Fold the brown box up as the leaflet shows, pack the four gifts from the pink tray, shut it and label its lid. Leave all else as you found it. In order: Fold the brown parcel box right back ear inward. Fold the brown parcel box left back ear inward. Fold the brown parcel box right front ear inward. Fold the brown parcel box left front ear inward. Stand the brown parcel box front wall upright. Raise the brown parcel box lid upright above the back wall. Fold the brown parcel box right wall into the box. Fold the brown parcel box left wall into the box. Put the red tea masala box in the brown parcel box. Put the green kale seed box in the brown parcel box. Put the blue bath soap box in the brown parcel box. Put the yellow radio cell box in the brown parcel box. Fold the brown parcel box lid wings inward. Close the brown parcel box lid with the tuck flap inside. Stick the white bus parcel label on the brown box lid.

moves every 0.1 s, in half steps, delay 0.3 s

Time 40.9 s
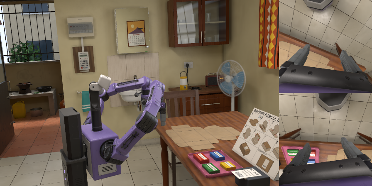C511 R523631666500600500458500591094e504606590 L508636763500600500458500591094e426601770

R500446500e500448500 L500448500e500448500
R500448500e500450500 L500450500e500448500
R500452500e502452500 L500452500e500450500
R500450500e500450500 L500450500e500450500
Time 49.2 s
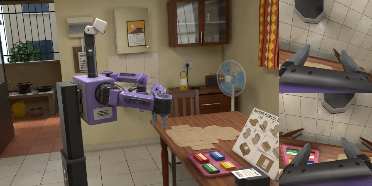C511 R524637666498600493452505587094e525585586 L493629747486599504470492595094e434572795

L484518494500494494500e478530504
L490512496500496496500
hold
hold
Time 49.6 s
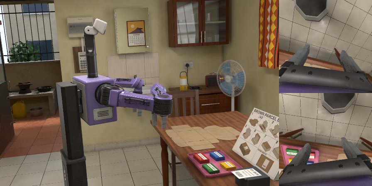C511 R524637666498600493452505587094e525585586 L488636744492600503466494594094e429583796

hold
B501500501
B505500507
B514500517
B524501531
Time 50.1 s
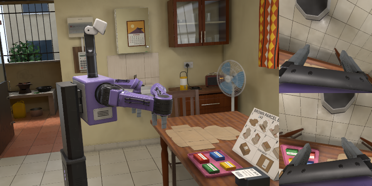C511 R524637666498600493452505587094e525585586 L488637744493600503464495593094e427585797

R504502506 L502502504 B535501543
B543502554
L500502506 B551503563
B557504573
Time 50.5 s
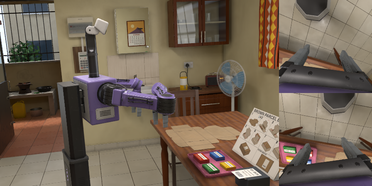C511 R527637672499600493448505585094e532585592 L488637748493600503461494592094e426585799

B563504577
R500500504 B566505581
B568505585
B568506586
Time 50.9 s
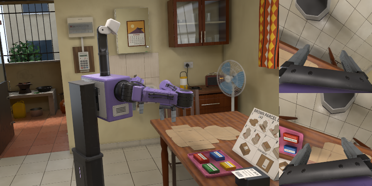C511 R541637700500600493434505575094e559585622 L489637769493600502446494584094e420585808

B568505583
B565505580
B561505574
B555504568
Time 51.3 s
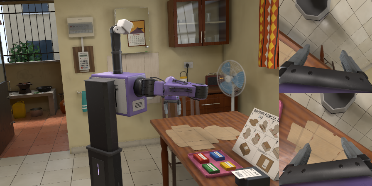C511 R553637742501600493419505558094e588585670 L486637797492600500428495569094e409585819

B548503558
B539502548
L500498496 B530502538
B521501526
